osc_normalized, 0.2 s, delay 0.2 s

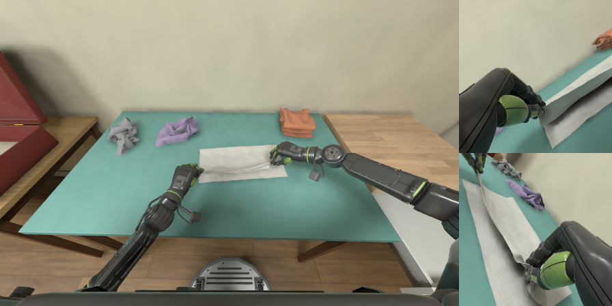R 517 -188 855, 23 35 -91, 51 75 42, 0, tips 14 34 125, 20 48 125, 5 49 127, -12 47 121, -28 49 109. L 460 122 855, 69 -26 -68, -66 17 -73, 0, tips 16 -47 125, 23 -55 127, 4 -46 125, -13 -47 121, -27 -49 109. Base. Head 0 48. Camera 100 -1 1370, 67 0 -74, 0 -100 0

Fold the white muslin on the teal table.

[0.006, 0.000, -0.006, 0.000, 0.000, 0.000, 1.00, 0.000, 0.000, 0.000, 0.000, 0.000, 0.000, 0.000, 0.000, 0.000, 0.000, 0.000, 0.000, 0.000, 0.000, 0.000, 0.006, 0.006, 0.001, 0.000, 0.000, 0.000, 1.00, 0.000, 0.000, 0.000, 0.000, 0.000, 0.000, 0.000, 0.000, 0.000, 0.000, 0.000, 0.000, 0.000, 0.000, 0.000, 0.000, 0.000, 0.000, 0.000, 0.000]
